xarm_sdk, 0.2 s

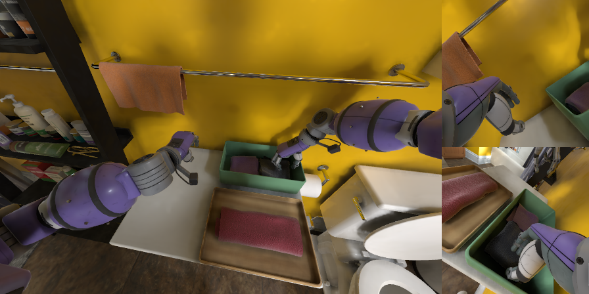R 579 -189 61, 0 -21 -98, 0 98 -21, 36, tips 14 22 124, 23 73 126, 6 72 125, -10 40 66. L 512 168 161, 48 0 -88, -88 0 -48, 36, tips 15 -21 124, 23 -73 126, 6 -73 125, -10 -40 66. Base. Head 9 45. Camera 174 13 534, 70 11 -70, 16 -99 0
right.set_servo_cartesian([579.0, -189.0, 61.0, -167.9, 0.0, -179.9])
right.set_gripper_position(316)
right.move_thumb(14.4, 21.7, 124.4)
right.move_index(23.5, 72.5, 125.6)
right.move_middle(6.3, 72.3, 125.4)
right.move_ring(-9.7, 40.4, 65.7)
left.set_servo_cartesian([512.5, 167.6, 161.2, -151.1, 0.0, -90.1])
left.set_gripper_position(320)
left.move_thumb(14.8, -21.4, 124.2)
left.move_index(23.5, -72.6, 125.8)
left.move_middle(6.2, -72.6, 125.5)
left.move_ring(-9.8, -40.0, 66.1)
base.move(0.0, 0.0, 0.0)
head.move(9.2, 44.6)

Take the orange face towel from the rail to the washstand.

right.set_servo_cartesian([579.2, -187.1, 74.6, -168.2, -0.1, -180.1])
right.set_gripper_position(315)
right.move_thumb(14.5, 22.1, 124.3)
right.move_index(23.5, 72.1, 125.6)
right.move_middle(6.3, 71.9, 125.3)
right.move_ring(-9.7, 40.3, 65.7)
left.set_gripper_position(322)
left.move_thumb(15.0, -21.6, 125.0)
left.move_middle(6.7, -72.1, 125.5)
left.move_ring(-9.9, -40.7, 65.5)
base.move(-0.1, 0.3, 0.0)
head.move(9.3, 44.6)
